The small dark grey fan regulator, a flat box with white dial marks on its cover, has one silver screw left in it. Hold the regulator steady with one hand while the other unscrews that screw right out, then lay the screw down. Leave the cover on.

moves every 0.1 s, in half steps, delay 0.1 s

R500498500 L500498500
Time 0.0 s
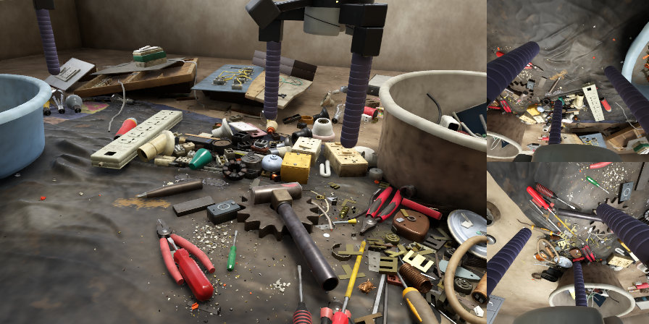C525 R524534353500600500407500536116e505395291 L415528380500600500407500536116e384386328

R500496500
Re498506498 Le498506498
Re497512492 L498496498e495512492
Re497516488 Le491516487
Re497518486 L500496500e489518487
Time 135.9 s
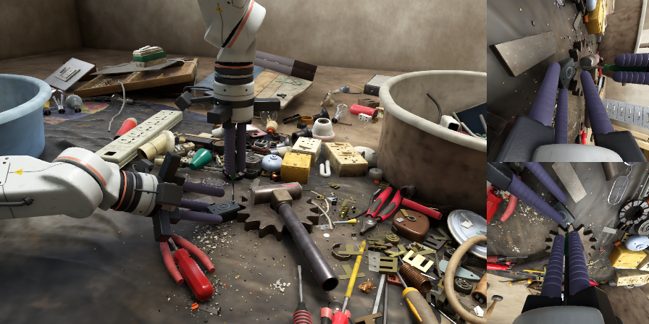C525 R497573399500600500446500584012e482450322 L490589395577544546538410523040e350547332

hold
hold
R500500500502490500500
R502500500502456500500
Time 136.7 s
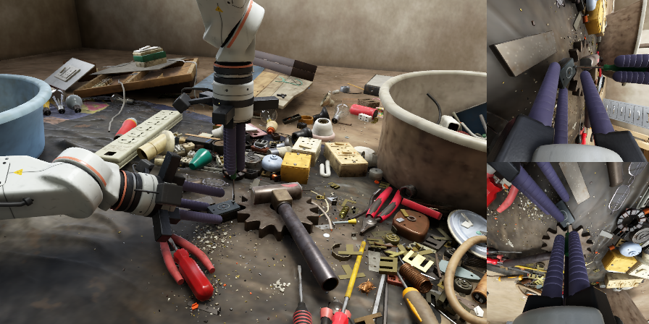C525 R497573399501600500423500564010e484450321 L490589395577544546538410523040e350547332

R500500500500406500500
R498500498500404500500
R500500498500404502500
R500500498500404502500
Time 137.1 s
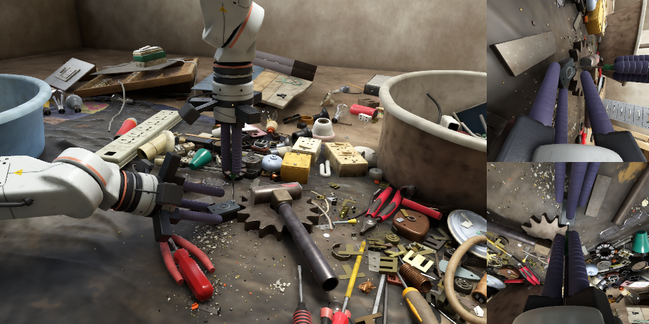C525 R497573399501600500400501498010e490450320 L490589395577544546538410523040e350547332

R498500500500404500500
R498500500498404500500
R500500500498404502500e535522493
R500500498500406502500
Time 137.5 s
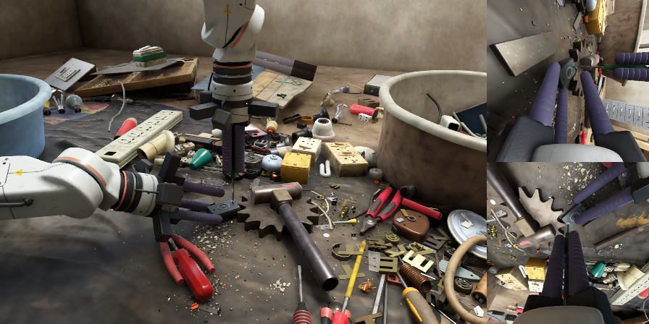C525 R497573399501600500433500425010e499453318 L490589395577544546537410523040e350547332

R498500498500406500500
R498500498500404500500
R500500498498404502500
R500500498498406502500
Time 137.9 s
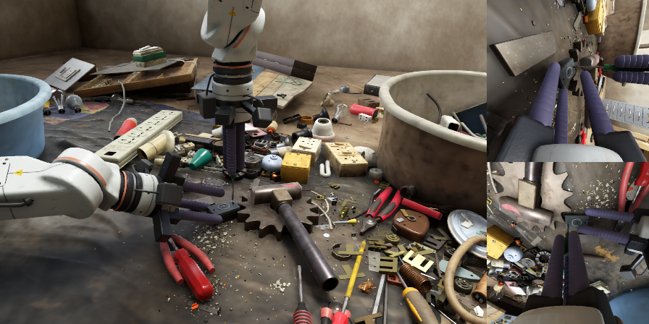C525 R497573399501600501499501400010e505455317 L490589395577544547537410523040e350548332

R500500498500408500500e529526494
R500500498500408500500
R500500498498408500500
R500500498498410500500
